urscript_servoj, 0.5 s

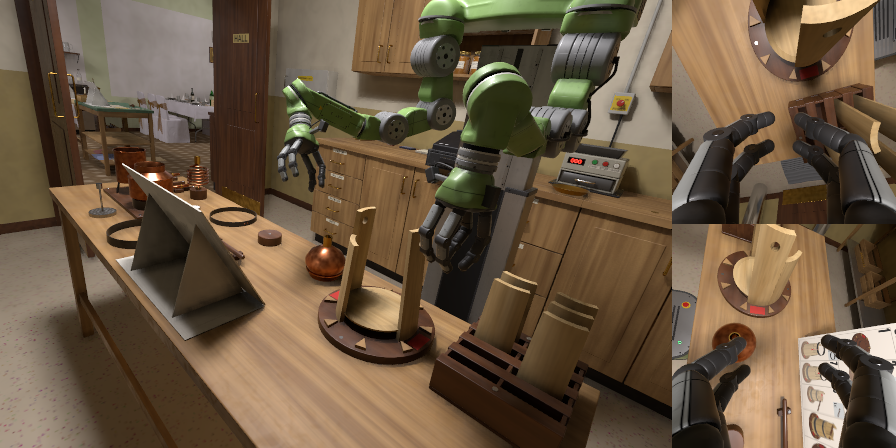R joints 26 -14 73 50 84 -127 23, 542 -250 273, 32 53 -78, 93 0 38, 83, tips 18 -50 147, 18 50 147, -18 50 147, -18 -50 147. L joints 0 16 60 30 46 -127 27, 620 196 254, 6 -2 -100, -95 31 -7, 20, tips 18 18 146, 18 -18 146, -18 -19 146, -18 19 146. Torso joints 782. Base. Camera 1134 391 484, -71 -61 -35, -68 72 11
servoj([0.4558, -0.2491, 1.2667, 0.8793, 1.4671, -2.2105, 0.4022]) # right
rq_move(87) # right
set_thumb([0.018, -0.050, 0.147]) # right
set_index([0.018, 0.050, 0.147]) # right
set_middle([-0.018, 0.050, 0.147]) # right
set_ring([-0.018, -0.050, 0.147]) # right
servoj([0.0085, 0.2729, 1.0498, 0.5162, 0.8072, -2.2141, 0.4650]) # left
rq_move(214) # left
set_thumb([0.018, 0.018, 0.146]) # left
set_index([0.018, -0.018, 0.146]) # left
set_middle([-0.018, -0.019, 0.146]) # left
set_ring([-0.018, 0.019, 0.146]) # left
set_torso([0.782])
set_base([0.000, 0.000, 0.0000])

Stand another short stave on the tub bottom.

servoj([0.4547, -0.2472, 1.2648, 0.8788, 1.4646, -2.2087, 0.4015]) # right
set_middle([-0.018, 0.049, 0.147]) # right
servoj([0.2604, 0.0304, 1.1822, 0.6266, 0.8167, -2.2244, 0.3997]) # left
rq_move(215) # left
set_thumb([0.019, 0.018, 0.146]) # left
set_index([0.018, -0.019, 0.146]) # left
set_middle([-0.018, -0.018, 0.146]) # left
set_ring([-0.018, 0.018, 0.146]) # left
set_base([0.000, 0.000, 0.0001])
